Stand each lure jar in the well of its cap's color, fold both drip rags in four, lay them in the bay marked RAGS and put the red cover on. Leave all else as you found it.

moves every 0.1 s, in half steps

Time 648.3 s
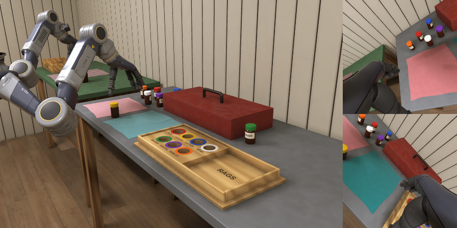C519 R453571532500600500568500574096t515488623i521606624m504606625r487607622l472604602e416572458 L385560631500600500432500426096t515512623i521394624m504394625r487393622l472396602e350559559

R496498499 L496498499
R496494499 L496496499
R498484500e500486502 L498486500e500486502
R498470502e500472502 L498472502e500472502
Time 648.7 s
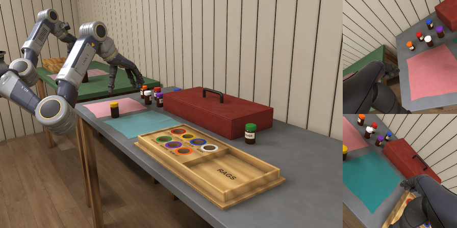C519 R453569532500600500568500574096t515488623i521606624m504606625r487607622l472604602e416570458 L385557631500600500432500426096t515512623i521394624m504394625r487393622l472396602e350558559

R496460501e500460500 L496460501e500460500
R496450499e504454501 L496450499e502454502
R498446500e505454503 L496446499e501452504
R498454500e503458505 L496454499e501458504
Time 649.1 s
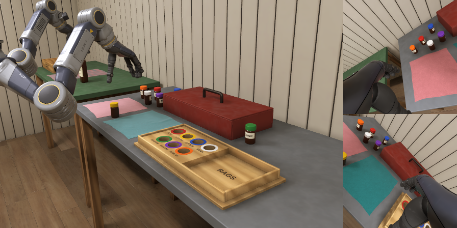C519 R453558532500600500568500574096t515488623i521606624m504606625r487607622l472604602e417561459 L384547631500600500432500426096t515512623i521394624m504394625r487393622l472396602e351548559

R498460500e500462502 L498460500e500462502
R496460499e500460500 L498462500e500460500
R496460499e500460500 L496460501e500460500
R496460499e500462502 L496460499e500462500
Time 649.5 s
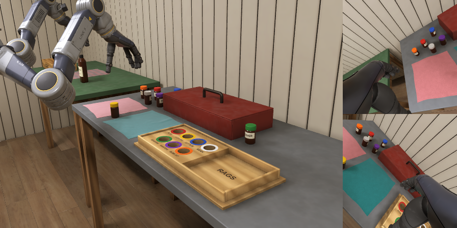C519 R453550532500600500568500574096t515488623i521606624m504606625r487607622l472604602e417552459 L385538631500600500432500426096t515512623i521394624m504394625r487393622l472396602e351539559

R496458499e500460502 L496458499e500460502
R498456502e502458502 L496458499e500458500
R498458502e502460502 L496458501e500460500
R496460499e500462500 L498460500e500462502
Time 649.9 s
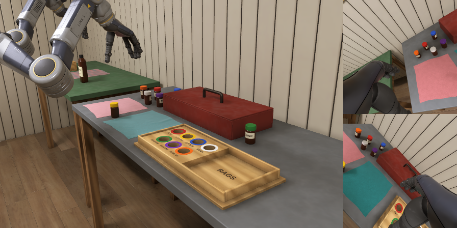C519 R453541532500600500568500574096t515488623i521606624m504606625r487607622l472604602e417543459 L385529631500600500432500426096t515512623i521394624m504394625r487393622l472396602e351530559

R496466499e498466500 L498466500e500466500
R496478499e496476499 L496480499e498476498
hold
hold
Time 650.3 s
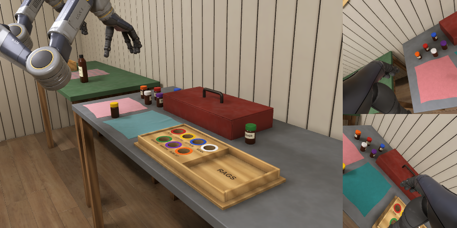C519 R453537532500600500568500574096t515488623i521606624m504606625r487607622l472604602e416537458 L384526631500600500432500426096t515512623i521394624m504394625r487393622l472396602e350525559

hold
hold
hold
L496496501
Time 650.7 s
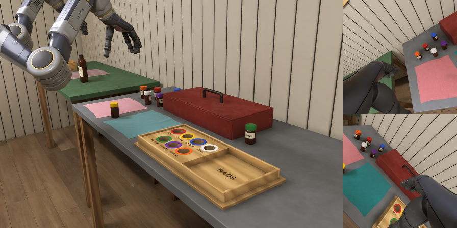C519 R453537532500600500568500574096t515488623i521606624m504606625r487607622l472604602e416538458 L385526631500600500432500426096t515512623i521394624m504394625r487393622l472396602e350525559

L493496505
L489496516503498496500e499508516
L484496529505494495500e498516532
L478496540505492495500e496524542
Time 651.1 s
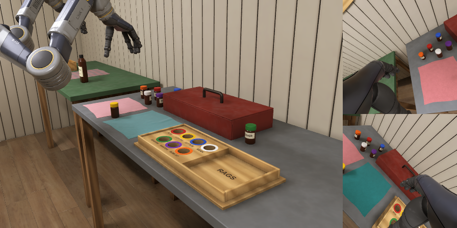C519 R453537532500600500568500574096t515488623i521606624m504606625r487607622l472604602e416537458 L383525636502600502435503424096t515512623i521394624m504394625r487393622l472396602e350526562

L469494551507492493500e491530555
L461494560509492494500e485538566
L454498564510490492500e477544573
L448502565511492494500e470546576
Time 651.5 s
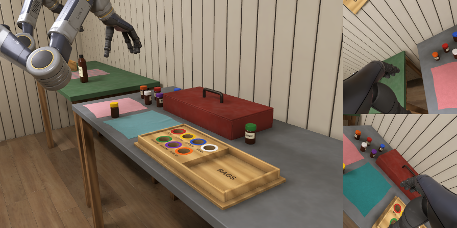C519 R453537532500600500568500574096t515488623i521606624m504606625r487607622l472604602e416537458 L374524650506599510440512421096t515512623i521394624m504394625r487393622l472396602e347534576

L444504564511494496500e459550583
L441510559511494496500e446554585
L438518555511496498500e434556583
L437528548508500502500e428554575
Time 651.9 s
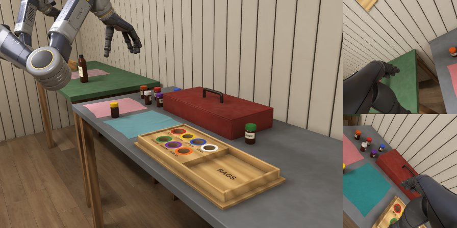C519 R453537532500600500568500574096t515488623i521606624m504606625r487607622l472604602e416537458 L362528663507598519443519420096t515512623i521394624m504394625r487393622l472396602e335546595

L435538538503502505500e421552566
L435544528501504506500e415550556
L437552518497506505500e411548545
L441558508493508505500e410546533
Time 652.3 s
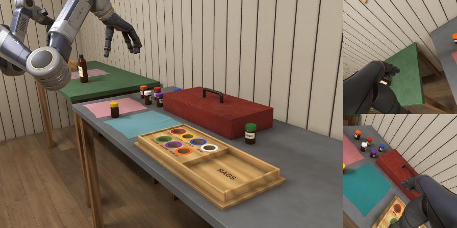C519 R453537532500600500568500574096t515488623i521606624m504606625r487607622l472604602e416538458 L348538669503598518439516422096t515512623i521394624m504394625r487393622l472396602e317558607

L443560499491508506500e414540521
L449560492487508505500e420536512
L454558487485508503500e427532506
L459554481487508502500e437528497
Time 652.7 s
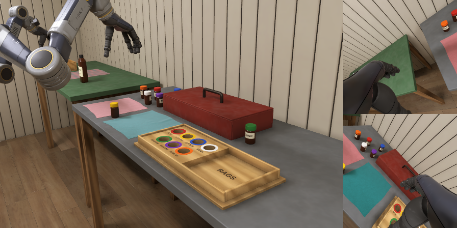C519 R453537532500600500568500574096t515488623i521606624m504606625r487607622l472604602e416538458 L338552666500600509434507425096t515512623i521394624m504394625r487393622l472396602e298566610

R498498500 L466546479487508502500e448524494
L471536480487506502500e458516494
L479528483490504500500e468512496
L486518487494502501500e480508496
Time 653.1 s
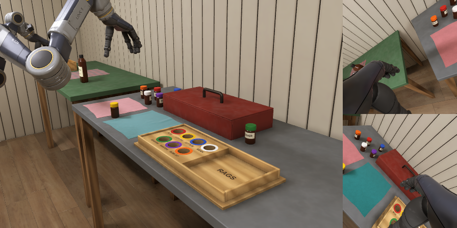C519 R453537532500600500568500574096t515488623i521606624m504606625r487607622l472604602e416537458 L332560662499600501431500428096t515512623i521394624m504394625r487393622l472396602e289570608

L491510492e490504498
L496502497498502500500
hold
hold
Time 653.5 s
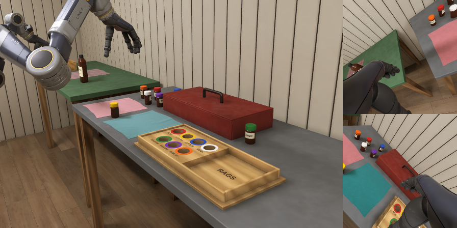C519 R453537532500600500568500574096t515488623i521606624m504606625r487607622l472604602e416537458 L332561661499600500430499428096t515512623i521394624m504394625r487393622l472396602e287571608

hold
hold
L496498499
hold
L496498499
L496498499
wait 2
B501499500
B504495497
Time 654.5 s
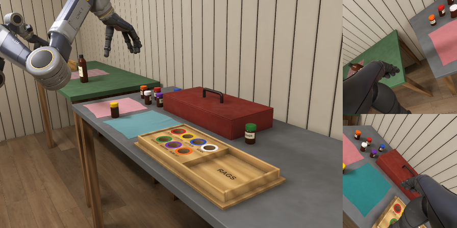C519 R453537532500600500568500574096t515488623i521606624m504606625r487607622l472604602e416537458 L332560661499600500430499428096t515512623i521394624m504394625r487393622l472396602e287571608

B510487493
B517478489
B524471486
B529464482
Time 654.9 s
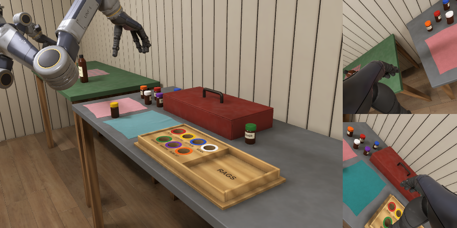C519 R464537527500600500570500571096t515488623i521606624m504606625r487607622l472604602e426537454 L347560660500600499428499431096t515512623i521394624m504394625r487393622l472396602e301571608

B533459479
B536454477
B539451476
B540449475
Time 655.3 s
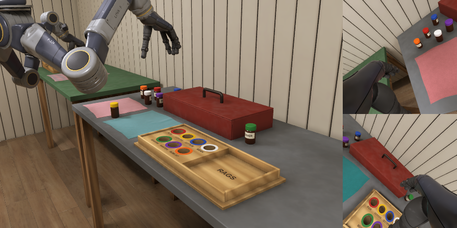C519 R490537514500600500575500566096t515488623i521606624m504606625r487607622l472604602e447537443 L383560654499600500423499436096t515512623i521394624m504394625r487393622l472396602e334571606

B540448474
B540449474
B539451476
B536454477
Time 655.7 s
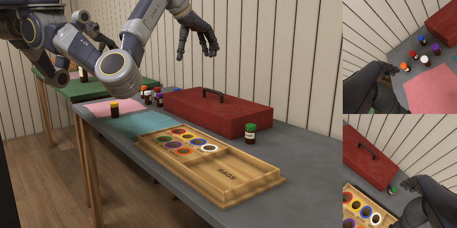C519 R519537496500600500580500560096t515488623i521606624m504606625r487607622l472604602e470537429 L423560644499600500419499442096t515512623i521394624m504394625r487393622l472396602e369571600

B532459479
B528465482
B523472486
B517479490
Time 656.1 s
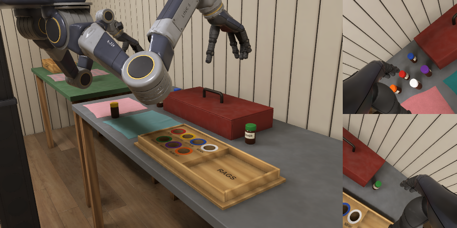C519 R538537481500600500583500556096t515488623i521606624m504606625r487607622l472604602e485537418 L451560635499600500415499447096t515512623i521394624m504394625r487393622l472396602e395571594

B511487494
hold
hold
hold
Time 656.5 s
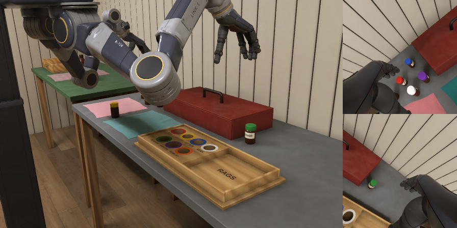C519 R542537479500600500584500555096t515488623i521606624m504606625r487607622l472604602e488537416 L456560634499600500415499448096t515512623i521394624m504394625r487393622l472396602e400571593

hold
hold
hold
hold
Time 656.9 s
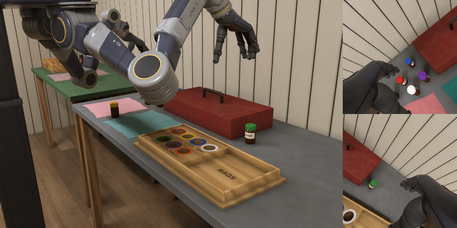C519 R542537479500600500584500555096t515488623i521606624m504606625r487607622l472604602e488537416 L456560634499600500415499448096t515512623i521394624m504394625r487393622l472396602e400571593

hold
hold
hold
Ri501500500r500492501l500499501
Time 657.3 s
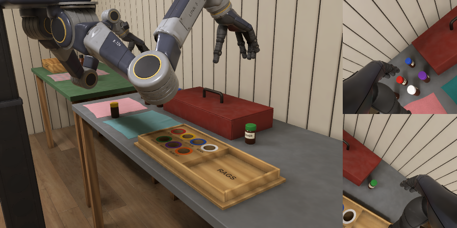C519 R542537479500600500584500555096t515488623i521606624m504606625r487607622l472604602e488537416 L456560634499600500415499448096t515512623i521394624m504394625r487393622l472396602e400571593

Ri502500500m501500500r500462496l502480507
Rm502500500r502437471l505448498
Ri502500500m502500500r502446450l507437471
Rr502472451l505457452
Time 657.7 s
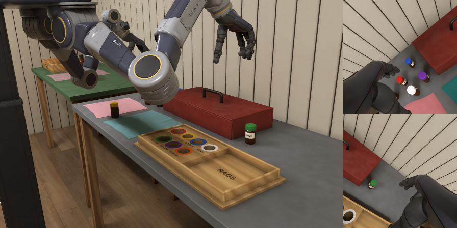C519 R542537479500600500584500555096t515488623i523605624m506606625r489545595l477553601e488537416 L456560634499600500415499447096t515512623i521394624m504394625r487393622l472396602e400571593

Rr501495472l502486460
Rl501500484
Rr500501497l501500498
R493502507500498500500t500508501i500489501m500492500r500500498l500500498 L489500502500498500500
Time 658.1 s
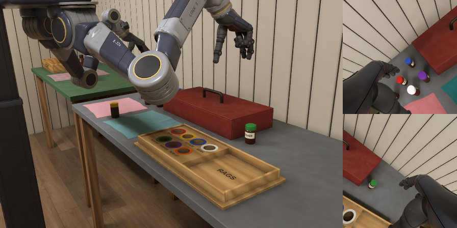C519 R542537479500600500584500555096t515488623i524605624m506606625r490540568l479538563e488537416 L456560634499600500415499447096t515512623i521394624m504394625r487393622l472396602e400571593

R480508518500496500500t500512501i500485501m500488500 L476502507500496500500
R462514537500492500500t500512501i500487500m500488500 L452506517500492500500
R444522556500486500500t500512500i500489500m500488500 L423508525500488500500
R433530570500484500500t500513500i500488500m500488500e506522520 L406510532500486500500
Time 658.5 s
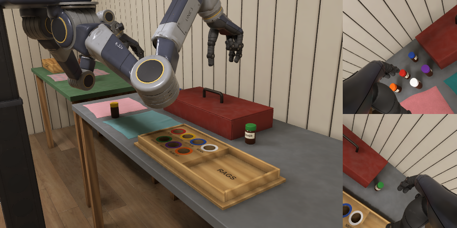C519 R535541487500600500580500560075t515501624i524589625m506593625r490540566l478539560e489541419 L446561637499600500418499442096t515512623i521394624m504394625r487393622l472396602e395573592

R428532575500482500500t500513500i500488500m500488500e509520524 L399512535500484498500
R428532575500482500500t500511500i500495500m500489500e512520531 L399512535500484500500
R428534575500482500500t500504500i500497500m500495500e513518535 L399512535500484500500
R428534575500482500500t500503500m500496500e517516538 L399512535500482500500
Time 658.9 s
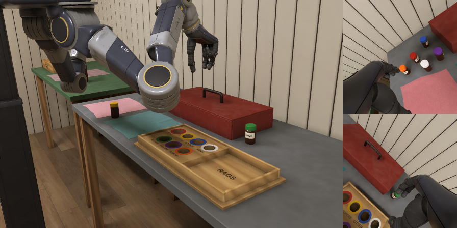C519 R519548504500600499571500571049t515515624i524579625m506579625r490540566l478539560e491545425 L424564645500600500426500433096t515512623i521394624m504394625r487393622l472396602e387576590

R428532575502482500500i500497500l501500499e518516540 L400512533500482500500
R428532575502482500500t501511499i499493499m500494499r500500498l501501498 L400510533500484500500
R428532575500482500500t500502500i500498500m500498500r501500500l501500500 L399510535500484500500
R428534573500482500500t500499500i500502500m500501500r500500501 L399512535500484502500
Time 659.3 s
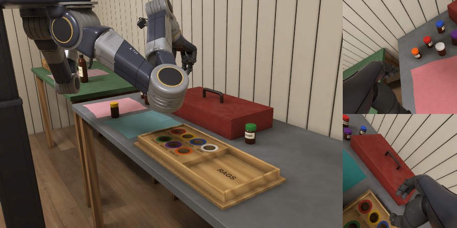C519 R503556521500600500560500580038t516521624i523573625m506575625r490540565l479539559e496548436 L402567653501600500435500424096t515512623i521394624m504394625r487393622l472396602e381577590

R428534573500482500500r500500501e520508561 L404510532500484502500
R428534575500482500500e519504567 L419508526500486500500
R428532575502482500500e514506572 L443506517502490500500
R428532573502482500500e509508575 L468502508502494500500
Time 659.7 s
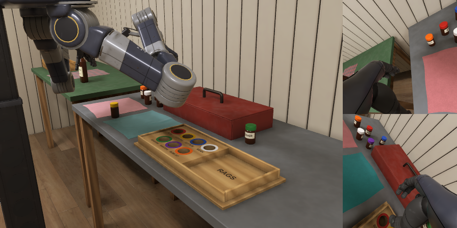C519 R487563538500600499549500587046t515516624i524577625m506578625r490540566l479539560e500549451 L384569659500600500443500418096t515512623i521394624m504394625r487393622l472396602e376576591

R430532572502482500500e505508576 L487500502
R430534572502482500500e500506580
R428534573500482500500e496506581
R428532573500482500500e490504582
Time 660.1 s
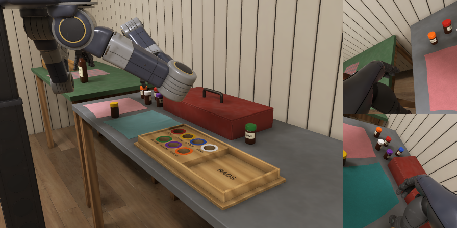C519 R471571555500600499536501593046t515516624i524577625m506578625r490540566l479539560e500551469 L383569659500600500444500417096t515512623i521394624m504394625r487393622l472396602e375576592

R428532573502482500500e485504576
R428534573502482500500e481504576
R430532572502482500500e477502575
R430532572502482500500e471500572
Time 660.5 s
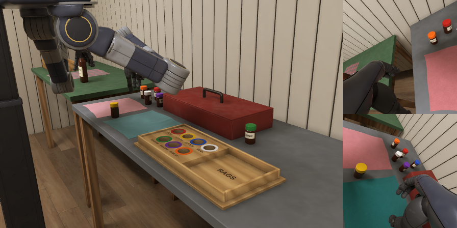C519 R455579572500600499523501597046t515516624i524577625m506578625r490540566l479539560e496551487 L383570659500600500444500417096t515512623i521394624m504394625r487393622l472396602e375576592

R430532574502482500500e467498571
R430532574502482500500e463496570
R430532574502482500500e458496567
R433530570502482500500e455494562
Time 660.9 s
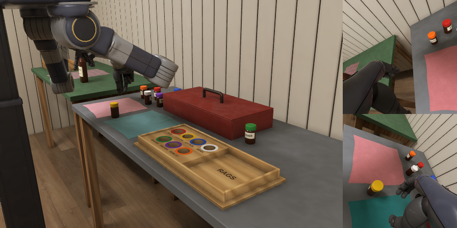C519 R439587589500600499508501600046t515516624i524577625m506578625r490540566l479539560e487550504 L383569659500600500444500417096t515512623i521394624m504394625r487393622l472396602e375576592

R438528565504482501500e456492556
R453528552504486501500
R474528529
R489522512
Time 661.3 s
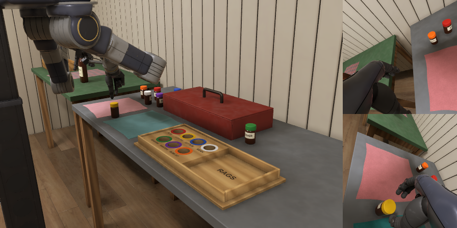C519 R429594601500600499498501600046t515516624i524577625m506578625r490540566l479539560e479549513 L383570660500600500444500417096t515512623i521394624m504394625r487393622l472396602e376576591

hold
hold
hold
hold
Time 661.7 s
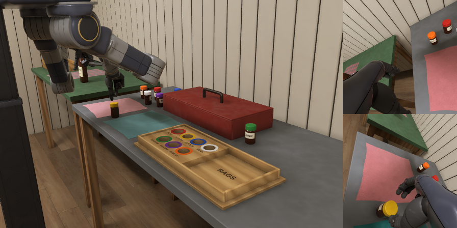C519 R428595601500600500499500600046t515516624i524577625m506578625r490540566l479539560e478550513 L383569659500600500444500417096t515512623i521394624m504394625r487393622l472396602e376576591

hold
hold
R501498496 L501498494
hold
R499498496
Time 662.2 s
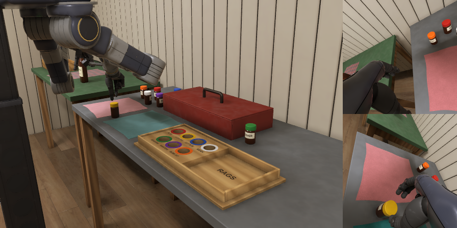C519 R429595601500600500499500600046t515516624i524577625m506578625r490540566l479539560e479550513 L383569659500600500444500417096t515512623i521394624m504394625r487393622l472396602e376576591

R499498496
hold
hold
R498508498
R500520500
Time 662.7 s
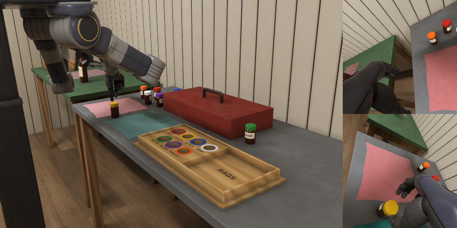C519 R428596601500600500499500600046t515516624i524577625m506578625r490540566l479539560e478550513 L383569659500600500444500417096t515512623i521394624m504394625r487393622l472396602e376576591

R500530500
R500532498
R498528498
R500522498
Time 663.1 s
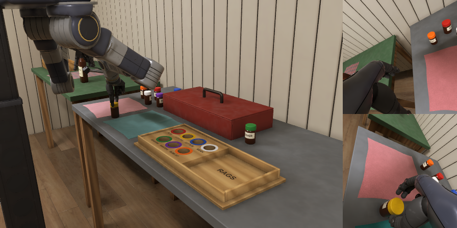C519 R429603601500600500499500600046t515516624i524577625m506578625r490540566l479539560e477553512 L383569659500600500444500417096t515512623i521394624m504394625r487393622l472396602e376576591

hold
hold
hold
R498500498t500509500i500492500m500492500
Rt500513500i500488500m500488500
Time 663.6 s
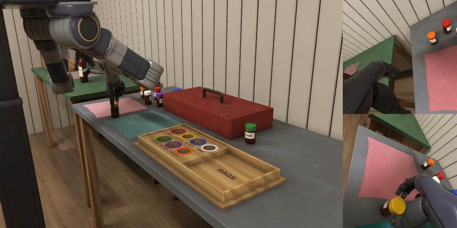C519 R428604601500600500499500600039t515520624i524574625m506574625r490540566l479539560e477554511 L383569659500600500444500417096t515512623i521394624m504394625r487393622l472396602e376576591

Ri500488500m500488500
Rt500504499i500500499m500500499l500500499
Rt501517495i499497498m500496497r500500497l500500498
Rt503528490i498492497m500491495l501500497
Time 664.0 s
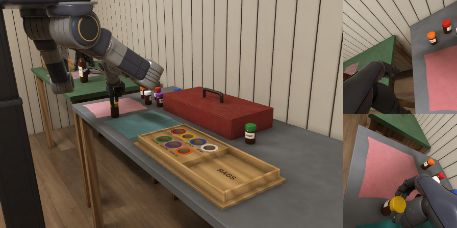C519 R429604601500600500499500600031t515526624i524571625m506572625r490540564l479539559e477554511 L383569659500600500444500417096t515512623i521394624m504394625r487393622l472396602e376576591

Rt503527490i498488497m500487495r500500497
Rt502527490i498484496m500483494r500500497l501501497
Rt502526491r500500497
Rr500500497l500500498
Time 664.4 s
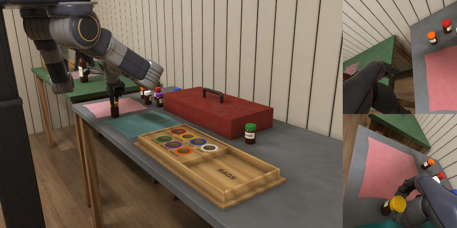C519 R428604601500600500499500600029t516526624i524570625m506571625r490540561l479540555e477554511 L383569659500600500444500417096t515512623i521394624m504394625r487393622l472396602e376576591

Rt502527490r500500497l500500498
R501488496e505490505
R503472495t502528490r500501497l500501498e509484504
R516456481500502500500e520486492
